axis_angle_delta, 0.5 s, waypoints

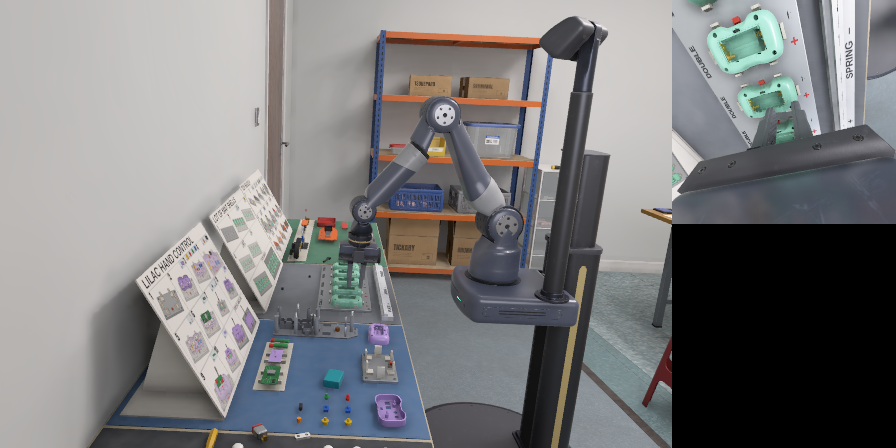R 475 47 41, 5 0 -100, -100 1 -5, 23. Base. Camera 542 1524 582, 0 -97 -24, -100 -1 4

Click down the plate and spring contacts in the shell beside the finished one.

position: -1.5 -1.5 -0.4; rotation: -0.05 -1.00 0.00 2.5
base: 0.0 0.0 0.0
